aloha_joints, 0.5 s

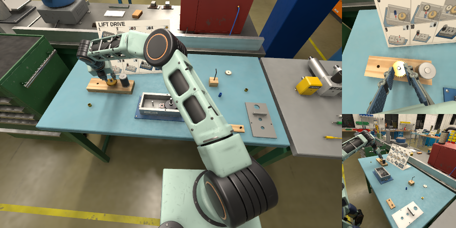R joints -23 70 51 61 -78 55 -115, 606 501 95, 45 13 -89, 29 -96 0, 33. Torso joints 429. Base. Camera -11 137 692, 54 2 -84, 3 -100 0
[-0.402, 1.222, 0.886, 1.062, -1.360, 0.956, -2.007, 0.24, 0.429, 0.000, 0.000, 0.000]

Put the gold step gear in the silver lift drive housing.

[-0.403, 1.234, 0.866, 1.079, -1.381, 0.922, -1.974, 0.24, 0.429, 0.000, 0.000, 0.000]
